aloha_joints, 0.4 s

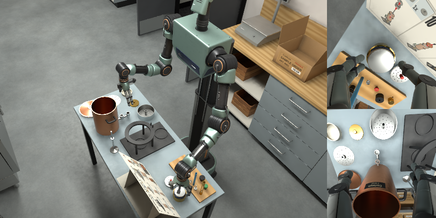R joints 6 0 109 0 -114 -90, 433 -237 1033, 0 0 -100, 0 100 0, 126, tips 0 -75 146, 12 74 147, -12 74 147. L joints 12 24 59 25 -74 117, 450 448 853, 0 0 -100, 64 -77 0, 76, tips 0 47 146, 12 -46 147, -12 -46 147. Torso joints 932. Base. Camera 992 1018 2363, -39 -56 -73, -84 54 3
[0.217, 0.424, 1.026, 0.429, -1.289, 2.036, 0.60, 0.000, 0.047, 0.146, 0.012, -0.046, 0.147, -0.012, -0.046, 0.147, 0.097, -0.001, 1.899, -0.002, -1.996, -1.572, 1.00, 0.000, -0.075, 0.146, 0.012, 0.074, 0.147, -0.012, 0.074, 0.147, 0.932, 0.000, 0.000, 0.000]

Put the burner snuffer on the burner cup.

[0.172, 0.464, 1.175, 0.463, -1.390, 2.085, 0.61, 0.000, 0.047, 0.146, 0.012, -0.046, 0.147, -0.012, -0.046, 0.147, 0.098, -0.001, 1.897, -0.002, -1.996, -1.572, 1.00, 0.000, -0.075, 0.146, 0.012, 0.074, 0.147, -0.012, 0.074, 0.147, 0.932, 0.000, 0.000, 0.000]
